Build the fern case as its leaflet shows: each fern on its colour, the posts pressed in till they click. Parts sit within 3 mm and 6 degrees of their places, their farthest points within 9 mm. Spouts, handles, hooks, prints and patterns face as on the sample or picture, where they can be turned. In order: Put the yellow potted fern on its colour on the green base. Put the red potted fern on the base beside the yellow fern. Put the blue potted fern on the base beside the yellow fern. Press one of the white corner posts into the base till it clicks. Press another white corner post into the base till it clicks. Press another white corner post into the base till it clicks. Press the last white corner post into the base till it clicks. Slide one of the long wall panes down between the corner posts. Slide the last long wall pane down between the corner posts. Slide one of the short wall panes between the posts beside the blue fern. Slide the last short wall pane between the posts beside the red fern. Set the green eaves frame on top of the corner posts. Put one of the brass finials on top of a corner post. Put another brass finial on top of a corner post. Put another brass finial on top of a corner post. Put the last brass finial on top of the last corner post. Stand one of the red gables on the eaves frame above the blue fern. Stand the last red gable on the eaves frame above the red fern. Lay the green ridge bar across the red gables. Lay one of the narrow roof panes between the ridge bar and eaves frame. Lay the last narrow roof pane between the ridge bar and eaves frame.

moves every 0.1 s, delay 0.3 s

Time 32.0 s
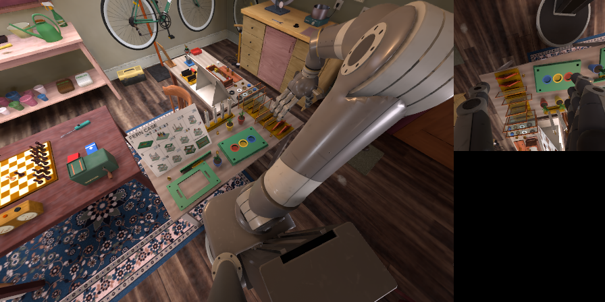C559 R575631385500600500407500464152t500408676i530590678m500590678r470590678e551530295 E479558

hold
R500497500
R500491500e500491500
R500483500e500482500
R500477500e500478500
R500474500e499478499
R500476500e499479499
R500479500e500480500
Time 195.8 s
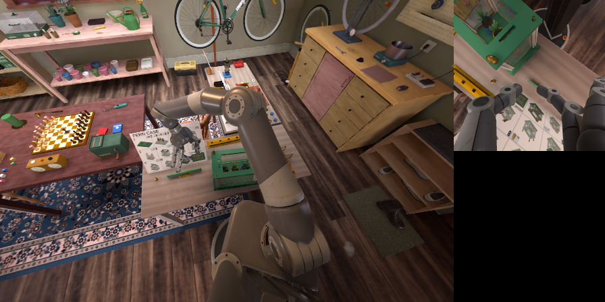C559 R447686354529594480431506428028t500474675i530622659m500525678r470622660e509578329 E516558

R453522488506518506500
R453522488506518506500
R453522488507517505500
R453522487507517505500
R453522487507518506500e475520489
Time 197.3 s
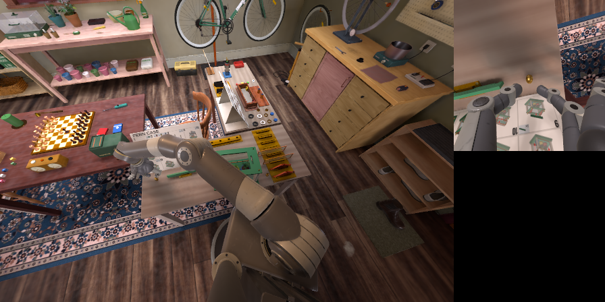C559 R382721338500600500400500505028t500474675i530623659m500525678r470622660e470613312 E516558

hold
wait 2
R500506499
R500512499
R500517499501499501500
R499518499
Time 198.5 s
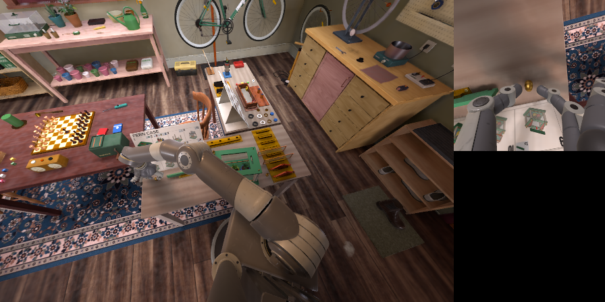C559 R381730337498600500400498505028t500474675i530623659m500525678r470622660e469619311 E516558

Rt500502499m500498499
Rt500507498i500501499m500491497r500499500
Rt500511496i500497502m500485494r500495505
Rt500512495i500493505m500483493r500492507
R500500500t500511496i500493506r500492506
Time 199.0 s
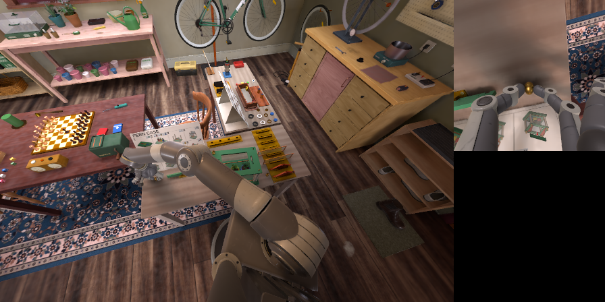C559 R381732337498600500400498505015t500479676i530622660m500518678r470624657e468621311 E516558

R500498500i500496503r500492506
R501490500i500498501r500493505
R501479500500501500500i500498502r500493504
R503465500500507500500i500496502r500495503
R507455499500514500500r500495503e514462510
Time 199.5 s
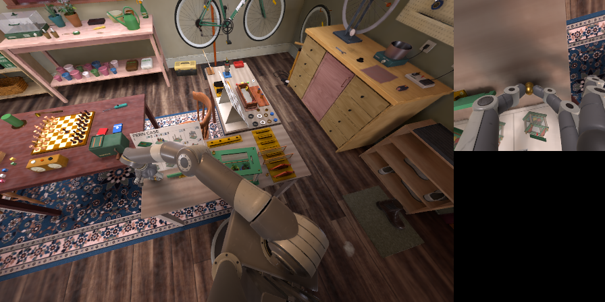C559 R381732337498600500400498505011t500482675i530611668m500516677r470613667e468621311 E516558

R518452498500519500500i500499501r500494503
R529455497499521500500
R539462496499521500500
R546472494499521499500r500496502
R551480494499521499500
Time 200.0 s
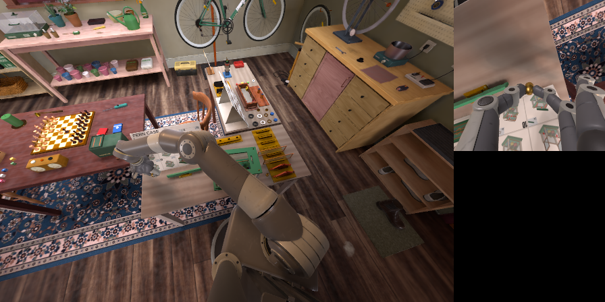C559 R385713337498600501403498523011t500482675i530602674m500516677r470604673e475603316 E516558

R553484494499522499500r500496502
R554485494499522499500e538464503
R554486494499521499500
R554486494499521500500
R553485494499521500500
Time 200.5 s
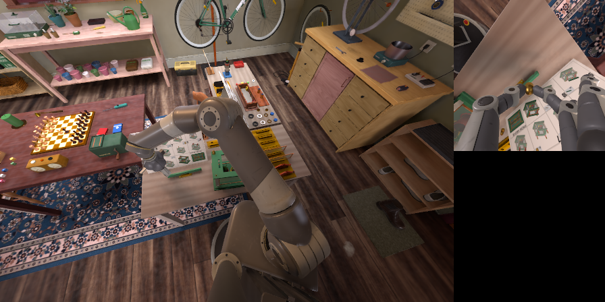C559 R410698334498600502420497560011t500482675i530606672m500516677r470597675e494576320 E516558

R553485494499521499500
R553486494499521499500
R552486494499521499500e534472484
R552485494499521499500
R553485495499521499500
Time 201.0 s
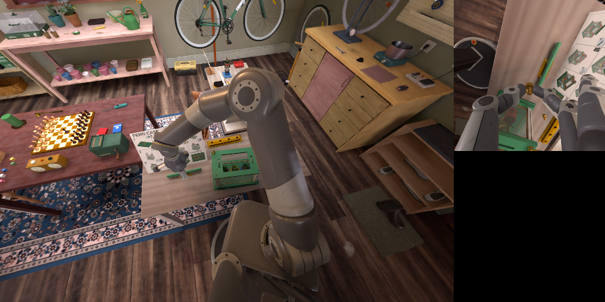C559 R439690331498600502451497587011t500482675i530606672m500516677r470596676e515556316 E516558

R552486495499521500500
R550488494499520500500
R545492495499518499500
R530502497499514499500
R513510499500509499500
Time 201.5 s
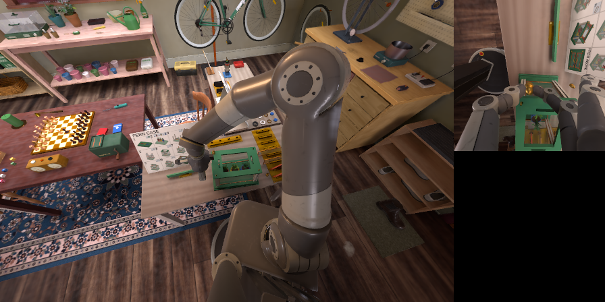C559 R469682327499600502490498599011t500482675i530606672m500516677r470596676e533540303 E516558

R504509501500504499500
hold
R500500499
R500500499
hold
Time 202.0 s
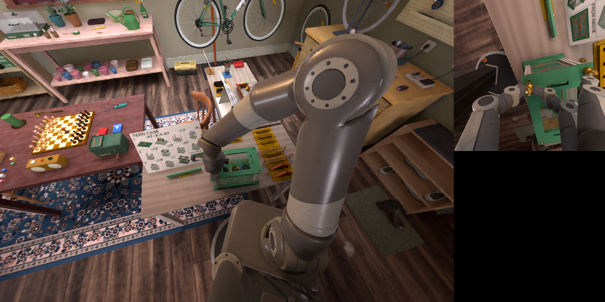C559 R483683326500600502513498599011t500482675i530606672m500516677r470596676e537536297 E516558

hold
hold
R499503500499500500500
R497506500
R498507500
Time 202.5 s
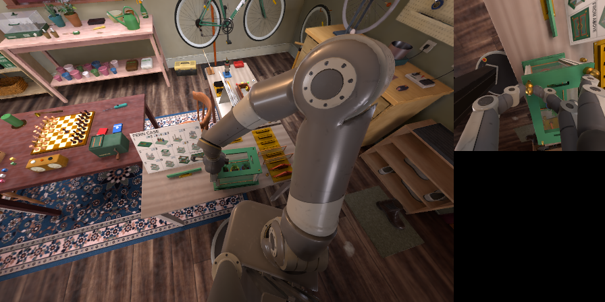C559 R483683326500600502512498599011t500482675i530606672m500516677r470596676e537536297 E516558

R500506500
R501506499
R500507500
R500509500
R500510500
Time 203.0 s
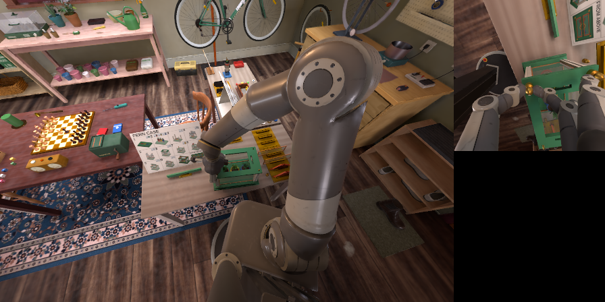C559 R482686326500600501513499599011t500482675i530606672m500516677r470596676e536538300 E516558

hold
R500507500
hold
hold
R500504500
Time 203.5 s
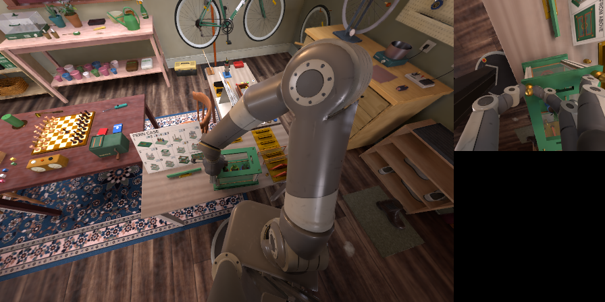C559 R482688326500600501513499599010t500482675i530606672m500515676r470596676e534539302 E516558

R500503500t500508497m500488496r500499500e502503505
R500502500t500503499i500501500m500496499
R500501500t500499500m500501500r500501500
Rt500498500m500502500r500501500
R500501500t500497500i500500501m500503500
R500500500t500496500m500504500
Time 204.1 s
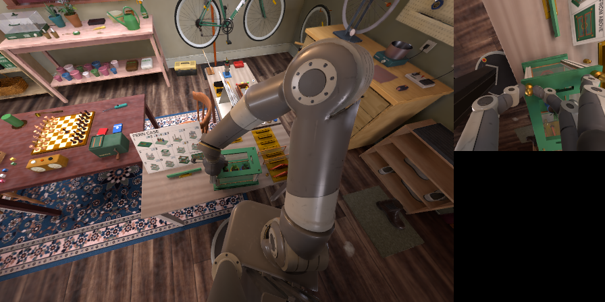C559 R482688326500600501512499599011t500481675i530606672m500516676r470595676e535539302 E516558

R500498500
R500491500500501500500t500497500i500503498r500505497
R500482501500503500500t500497500i500508494m500503501r500516491
R500471504500510500500i500514489r500520488
R499464510499517500500i500512491m500503501r500516489
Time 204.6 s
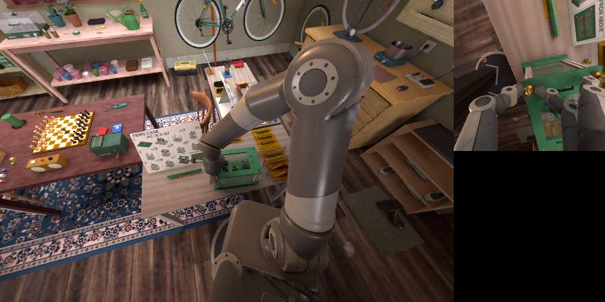C559 R482688326500600501513499599020t500477675i530606672m500520676r470596676e535539302 E516558

R495468525499520500500t500499501m500502501r500511491
R492479540500522500500i500506495m500502501r500509493
R491494548500524499500i500505495
R490506550500524499500i500506495r500504497
R491513550500523500500e491524535
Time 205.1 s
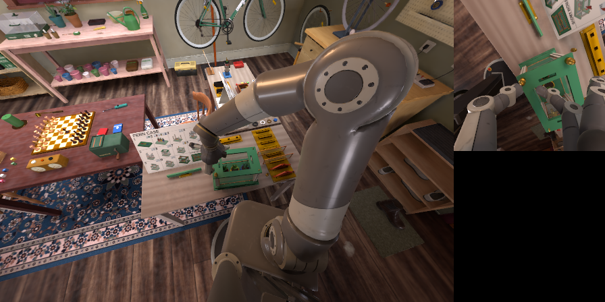C559 R480672334500600501539499592026t500474676i530618663m500524678r470619661e539533293 E516558

R492515550501523500500e491526533
R495517550501523500500e489526530
R497519548501523500500
R501523546501523500500
R505527544502523500500
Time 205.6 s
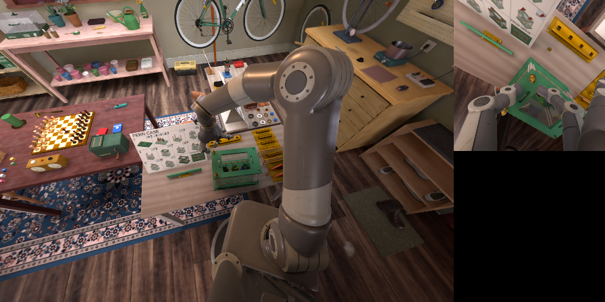C559 R476676361501600499575499566027t500474676i530625657m500524678r470625657e534544309 E516558

R508535536502523500500
R509542525501523501500
R507548515501523501500
R504550508502522500500e489529517
R501549503502517500500e490529515
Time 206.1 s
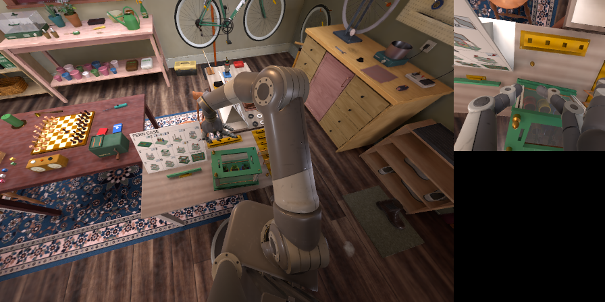C559 R478692384502600499596499526027t500474676i530625657m500524678r470625657e527560324 E516558

R500545501501510500500
R500533499501505500500
R501520499
R500509499
hold
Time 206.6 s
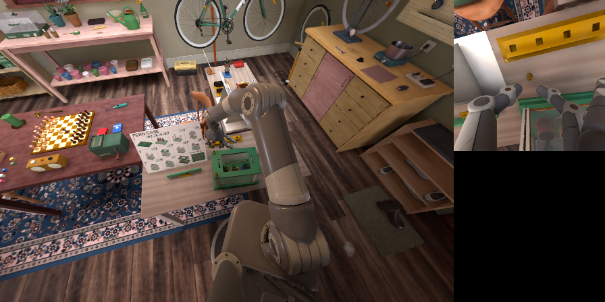C559 R479718387502600499600498495027t500474676i530625657m500524678r470625657e522577333 E516558

hold
hold
hold
R501506501500499500500
R501512501
R501517501
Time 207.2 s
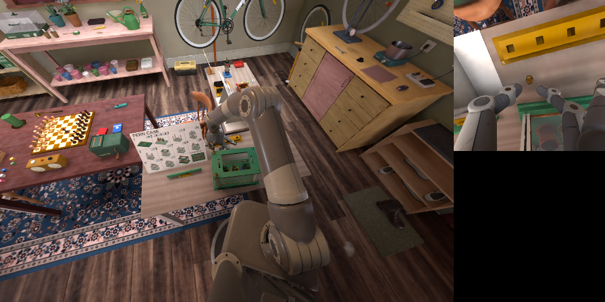C559 R479721387501600500600499495027t500474676i530625657m500524678r470625657e521580334 E516558

R501518501
R501516500
R500511500t500505500m500496500
R500507499t500511500m500489500
R500503500t500504499m500495499r500499500
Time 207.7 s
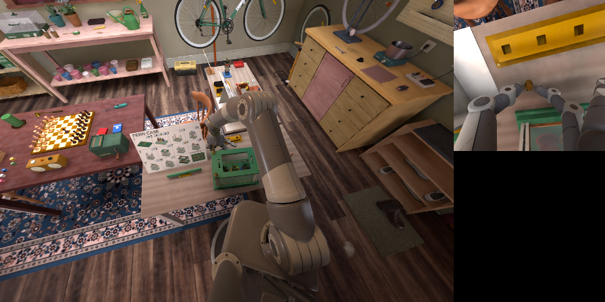C559 R480729388502600500600498496027t500474676i530625657m500524678r470625657e520585336 E516558

Rt500503500m500498500r500500499
R500501500t500503499m500496499r500501499
Rt500508498i500497502m500489497r500501499
Rt500511496i500493506m500483494r500497502
Rt500512495i500493506m500483493r500493505
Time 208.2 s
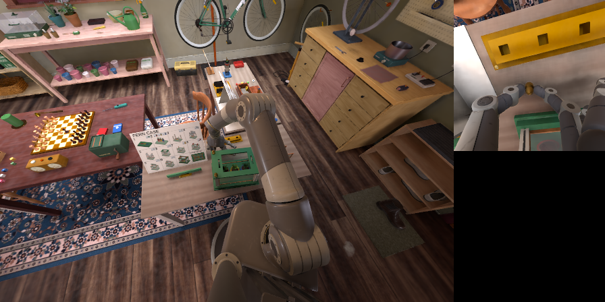C559 R480732388501600500600499496015t500480676i530625657m500518678r470621661e519588337 E516558

Ri500492506m500483493r500493505
R501498500i500492506r500496503
R501491500t500511496i500492506
R500480500i500492505r500501499
R500466500i500492505e509477493
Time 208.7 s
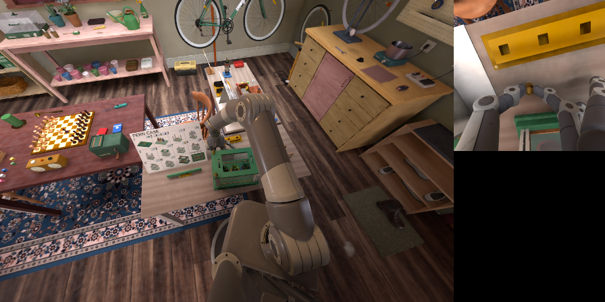C559 R480732388501600500600499496011t500482675i530615665m500516678r470608670e519588337 E516558

R500456500
R501450500i500493504r500503498
R500448499
R500447500499501500500
R502447500499504500500
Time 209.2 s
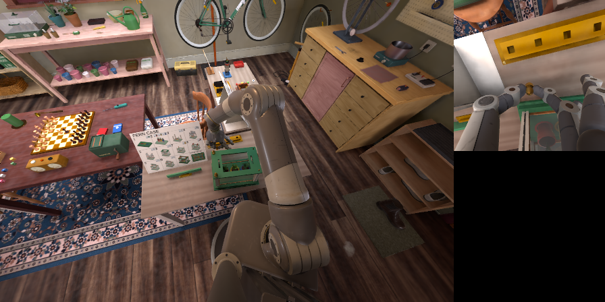C559 R480716388501600500600499496011t500482675i530604672m500516678r470604673e522578333 E516558

R507448498499510500500i500498501r500503498e511471481
R514451495499515500500e513471480
R528461491499517500500e516471478
R540473487499517500500e519473478
R547486486499518500500e521477480
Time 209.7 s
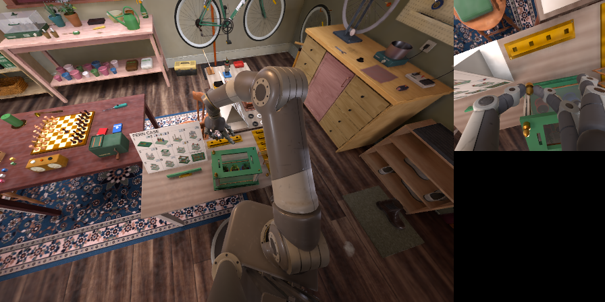C559 R482687387501600500599499485011t500482675i530599675m500516678r470605672e527560323 E516558

R549495485500518500500e520482483
R550500484500517499500
R551501483499517499500
R550502484499517500500
R550503484499517500500
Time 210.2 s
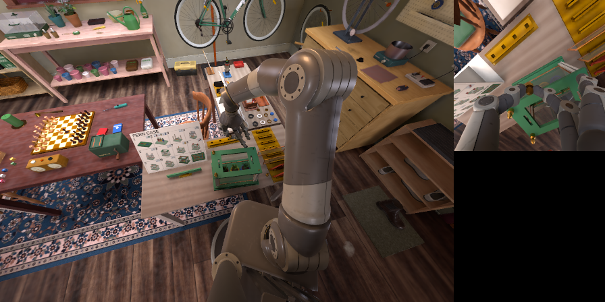C559 R505677380501600500588499453011t500482675i530598675m500516678r470605672e537546311 E516558

R547504485499516500500
R540506487500515499500
R526511492500511499500
R511513497500507500500
R503509499
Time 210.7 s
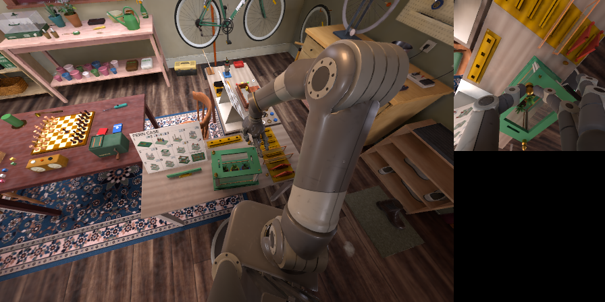C559 R532679371500600499569499427011t500482675i530598675m500516678r470605672e545540303 E516558

R500503500
R500500499500500499500
hold
hold
R499503499499500499500
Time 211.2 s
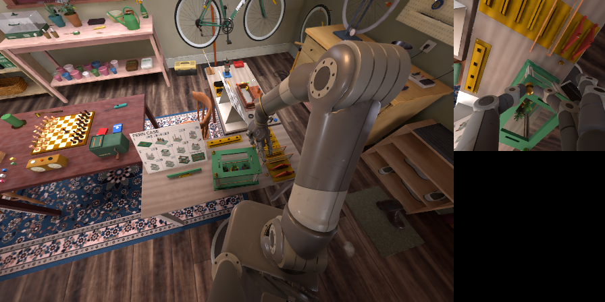C559 R537683369500600499562499421011t500482675i530598675m500516678r470605672e547541304 E516558

R499506498e501504505
R499507499
R500506500
R501507499
R500508500
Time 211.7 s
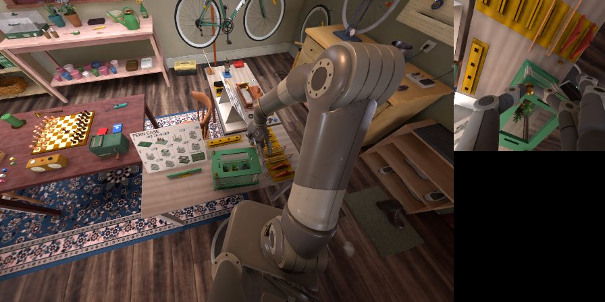C559 R536685368502600498562497421011t500482675i530598675m500516678r470605672e547541305 E516558

R500509500
R500510500
R500508499
hold
hold
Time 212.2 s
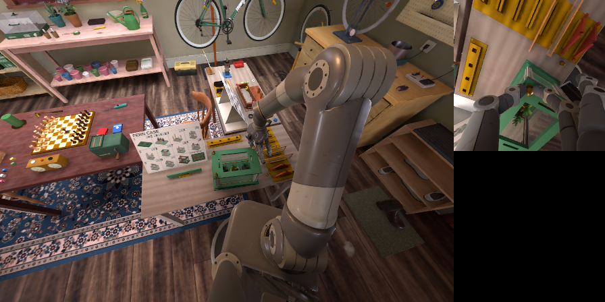C559 R536688369502600498561497421010t500482675i530598675m500516677r470605672e547543308 E516558

R500505499
R500503499t500508497i500499500m500487496r500502499
R500502499t500503499m500496499r500501500
Rt500499500i500501500m500501500
R500501500t500498500i500501500m500502500
Rt500497500m500503500
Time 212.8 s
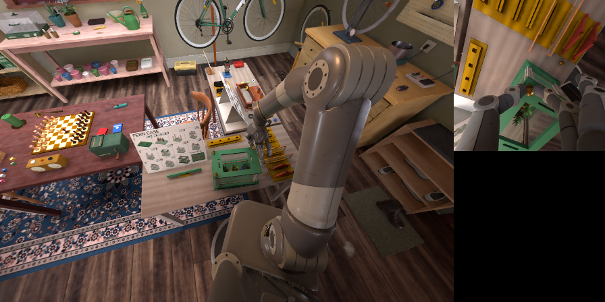C559 R536688369502600498561497421010t500482675i530597675m500516677r470606672e547543308 E516558

R500500499t500496500m500504500
R500498499t500493500i500512492m500506500r500509494
R500490500i500519488r500515489
R501481500i500520487m500503501r500511492
R505470496500502500500i500514490r500506495
R511466490500503500500i500507494r500507494
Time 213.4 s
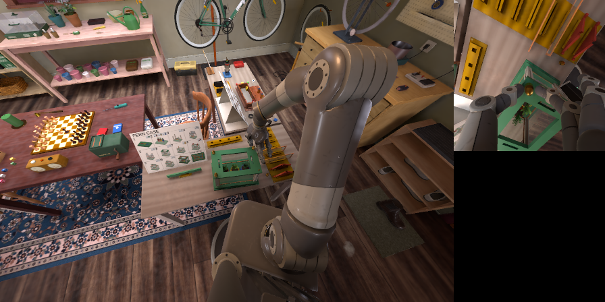C559 R536687368502600498561497421023t500476675i530605672m500522677r470609669e547543307 E516558

R522485481500504500500i500504496r500507494
R531510473500504500500i500503497r500506495
R534528471499504500500
R532535472499504500500e517506508
R528539474500504500500
